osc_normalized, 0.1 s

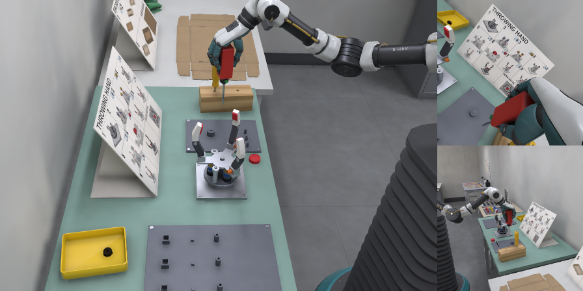R 544 -534 264, 1 2 -100, 100 -2 1, 36, tips 12 22 124, 22 71 125, 5 74 126, -15 70 122, -28 68 109. Base. Camera 917 653 1013, -22 -72 -66, -97 25 6

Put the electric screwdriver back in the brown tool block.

[-0.090, -0.117, -0.011, 0.001, 0.000, 0.030, 0.57, 0.000, 0.000, 0.000, 0.000, 0.000, 0.000, 0.000, 0.000, 0.000, 0.000, 0.000, 0.000, 0.000, 0.000, 0.000, 0.000, 0.000, 0.000]
